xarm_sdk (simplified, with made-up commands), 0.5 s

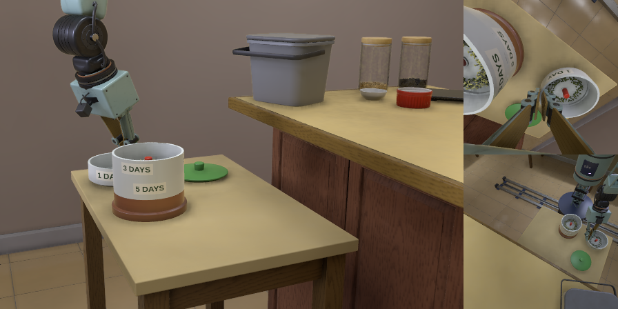R 669 245 55, 37 18 -91, -44 90 0, 5. Camera 348 -1030 437, 40 88 -27, 91 -41 1
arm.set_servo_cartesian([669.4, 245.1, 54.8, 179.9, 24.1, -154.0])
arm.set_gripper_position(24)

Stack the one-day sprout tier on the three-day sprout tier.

arm.set_servo_cartesian([670.2, 242.9, 79.7, 179.7, 24.1, -154.1])
arm.set_gripper_position(0)
